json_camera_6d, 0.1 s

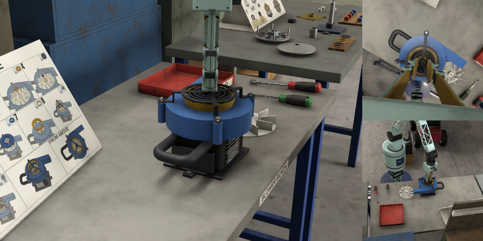R 65 -96 1214, -1 92 40, 5 -40 91, 31. Base. Camera 603, 0 -92 -40
{"arm": {"position": [0.065, -0.096, 1.214], "rotation": [-0.999, -0.027, 0.043, 0.050, -0.401, 0.915], "gripper": 0.031}, "base": [0.000, 0.000, 0.000]}

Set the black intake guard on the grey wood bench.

{"arm": {"position": [0.065, -0.095, 1.214], "rotation": [-0.999, -0.028, 0.043, 0.050, -0.401, 0.915], "gripper": 0.016}, "base": [0.000, 0.000, 0.000]}
